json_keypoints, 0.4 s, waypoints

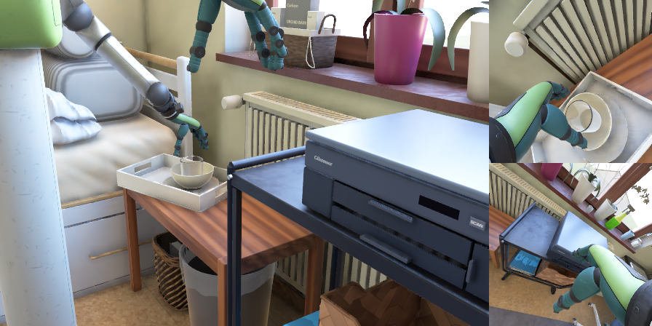R 361 -380 1037, 0 0 -100, 99 12 0, 96, tips 15 -12 123, 21 106 124, 4 106 125, -13 107 122, -28 104 102. L 465 453 634, 1 0 -100, -95 -33 0, 96, tips 15 10 124, 21 -104 124, 4 -104 126, -13 -104 122, -28 -102 103. Camera 165 -1038 1130, 29 89 -34, 95 -31 1
{"right": {"points": [361.3, -380.3, 1157.1, 303.7, -387.0, 1037.1, 418.9, -373.5, 1037.1], "thumb": [15.0, -12.1, 123.1], "index": [21.1, 105.7, 124.2], "middle": [4.0, 106.3, 125.3], "ring": [-12.5, 106.7, 121.6], "little": [-28.1, 104.4, 102.2]}, "left": {"points": [463.8, 453.7, 754.1, 409.7, 434.4, 633.9, 519.4, 472.2, 634.4], "thumb": [14.9, 10.3, 123.6], "index": [20.7, -104.2, 124.4], "middle": [3.8, -103.7, 125.6], "ring": [-12.6, -104.1, 121.6], "little": [-27.9, -102.4, 103.4]}}

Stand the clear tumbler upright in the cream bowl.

{"right": {"points": [361.2, -380.2, 1156.9, 303.5, -387.0, 1037.0, 418.7, -373.4, 1036.9]}, "left": {"points": [437.4, 439.8, 827.4, 382.9, 420.2, 707.4, 492.6, 457.8, 707.4], "thumb": [14.8, 10.4, 123.9], "index": [20.6, -104.3, 124.4], "middle": [3.9, -103.9, 125.5], "ring": [-12.6, -103.8, 121.6], "little": [-27.5, -102.6, 103.7]}}
